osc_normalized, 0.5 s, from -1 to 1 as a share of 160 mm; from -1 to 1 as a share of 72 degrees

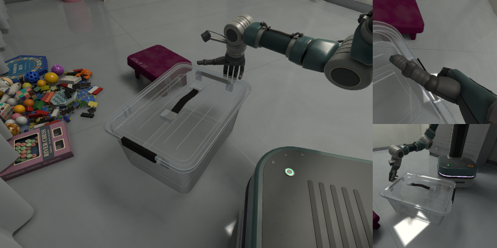R 305 -516 164, -3 38 -92, 5 -92 -38, 45, tips 123 22 43, 23 80 105, 5 84 111, -13 78 106, -32 69 91. Camera 275 211 666, 18 -68 -71, -97 -25 0

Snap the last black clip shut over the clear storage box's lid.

[0.053, 0.165, -0.036, 0.000, 0.000, 0.000, 0.06, 0.000, 0.000, 0.000, 0.000, 0.000, 0.000, 0.000, 0.000, 0.000, 0.000, 0.000, 0.000, 0.000, 0.000, 0.000]
